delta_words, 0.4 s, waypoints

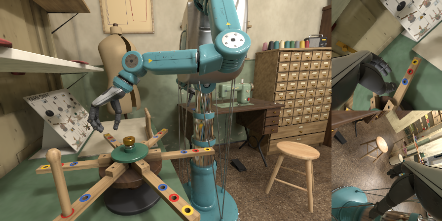R 215 250 1152, -3 96 -28, 100 4 3, 96, tips 15 -12 123, 21 106 124, 4 106 125. L -200 165 488, -2 100 -2, 98 2 21, 30, tips 15 -25 125, 23 -69 125, 7 -69 125. Base. Camera 329, -1 24 97, 100 5 0

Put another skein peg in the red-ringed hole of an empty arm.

R right 0t500500500 L right 61 away 139 tipaway 1 cw 9 tipright 1 open 1t500500500i500500500m500500500
